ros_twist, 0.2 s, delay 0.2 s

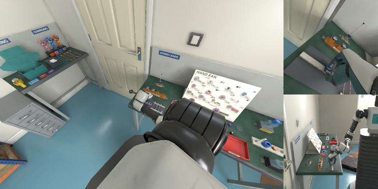R 342 -443 826, 0 2 -100, 27 -96 -2, 12, tips 15 27 124, 15 63 125, 7 44 71, -9 40 63, -21 40 57. Base. Head -48 52. Camera 40 -60 1540, 41 -46 -79, -74 -67 0

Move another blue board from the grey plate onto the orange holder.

twist: {linear: {x: 0.000, y: 0.000, z: 0.000}, angular: {x: 0.00, y: 0.00, z: 0.00}}
gripper: {position: 0.011}
thumb: {thumb_x: 0.000, thumb_y: 0.002, thumb_z: 0.005}
index: {index_x: 0.001, index_y: 0.006, index_z: 0.001}
middle: {middle_x: -0.004, middle_y: 0.000, middle_z: 0.012}
ring: {ring_x: 0.004, ring_y: -0.004, ring_z: 0.019}
little: {little_x: -0.001, little_y: -0.005, little_z: 0.015}
cmd_vel: {linear: {x: 0.000, y: 0.000}, angular: {z: 0.00}}
head: {pan: 0.00, tilt: 0.00}
